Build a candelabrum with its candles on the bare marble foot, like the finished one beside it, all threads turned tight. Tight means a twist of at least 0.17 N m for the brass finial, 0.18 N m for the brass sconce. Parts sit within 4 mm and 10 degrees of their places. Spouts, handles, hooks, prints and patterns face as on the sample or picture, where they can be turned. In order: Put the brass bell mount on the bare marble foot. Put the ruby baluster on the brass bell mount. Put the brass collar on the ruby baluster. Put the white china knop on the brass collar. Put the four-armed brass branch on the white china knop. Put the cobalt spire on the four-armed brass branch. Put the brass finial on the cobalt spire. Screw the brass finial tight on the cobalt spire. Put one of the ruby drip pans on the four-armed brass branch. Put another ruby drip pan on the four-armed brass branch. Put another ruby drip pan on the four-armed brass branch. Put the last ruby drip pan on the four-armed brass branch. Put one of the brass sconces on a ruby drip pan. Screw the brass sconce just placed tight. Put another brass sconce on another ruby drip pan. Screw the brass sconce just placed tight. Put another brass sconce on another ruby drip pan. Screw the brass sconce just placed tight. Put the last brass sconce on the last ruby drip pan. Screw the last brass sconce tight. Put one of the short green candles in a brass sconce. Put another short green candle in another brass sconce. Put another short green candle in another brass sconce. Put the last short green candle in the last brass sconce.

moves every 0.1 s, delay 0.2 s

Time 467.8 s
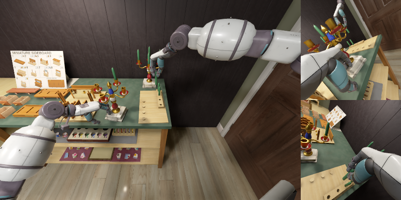C539 R511581411498600502432497574000t522549652i534570655m508570654e626525331 L428632368526593526431536437061t522483653i530401654m506401654e383624233 E476540

R449472489e465479516
R447475487e462481516
R445478487500501500500e460481515
R444483487e458482514
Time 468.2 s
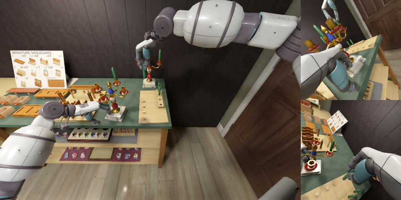C539 R489565405498600502433497574000t522549652i534570655m508569653e613516337 L428631368526593526431536437061t522483653i530401654m506401654e383623233 E476540

R443488487e454484514
R442494486e454488513
R441498486e452487511
R441501486e451491510
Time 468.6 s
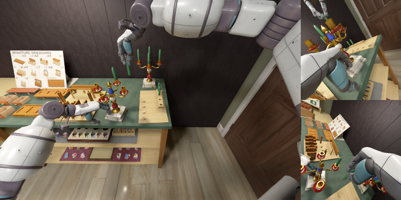C539 R467557399498600502433497574000t522549652i534570655m508569653e596509343 L428631368526593526431536437061t522483653i530401654m506401654e383623233 E476540

R441503485e449491508
R443506486e449495507
R446508487e452497505
R456513490t501510497e461502504
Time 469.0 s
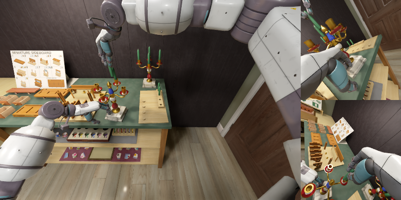C539 R444556392498600502433498574000t522549652i534570655m508569653e576505347 L428631368525593526431536437061t522483653i530401654m506401654e383623233 E476540

R470516494t501511496i498493497m500495498e473504503
R484515498t501510497i499494498m500496499e486504502 Lm500509500
R494509501t501509497
Rt501508498m500497499
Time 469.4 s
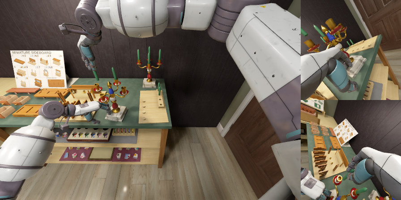C539 R426560387499600502433498574000t522549652i534570655m508569653e560504349 L429631368526593526431536437061t522483653i530401654m506401655e383623233 E476540

Ri498495498
hold
R499502502
R499504501
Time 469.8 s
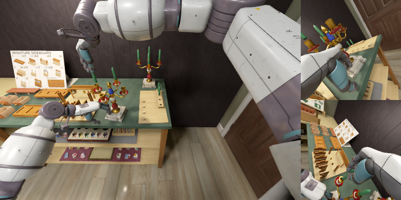C539 R425562386498600502433497574000t521549653i534570654m508570654e558505349 L428631368526593526431536437061t522483653i530401654m506401654e383623233 E476540

R499506500500500501500
R499508500
R499508500500500501500 Lm501509501
R499507500
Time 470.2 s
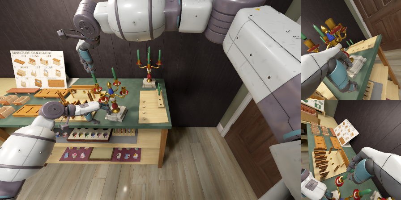C539 R425563386498600502433497574000t522549653i534570654m508570654e558506349 L429631368526593526431536437061t522483653i530401654m506401654e383623233 E476540

R499506501
R499506503
R499507503
R499507503
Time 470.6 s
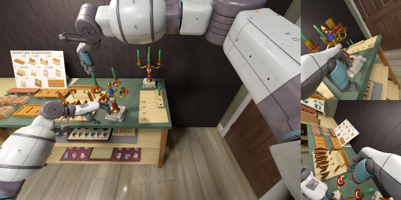C539 R425565385497600503433496574000t522549653i534570654m508570654e559507350 L428631368526593526431536437061t522483653i530401654m506401654e383623233 E476540

R499509502499500500500t501510497i499494498m501496498
R499511502t501511496i499493498
R499512502t501513496m500495498
R499513503
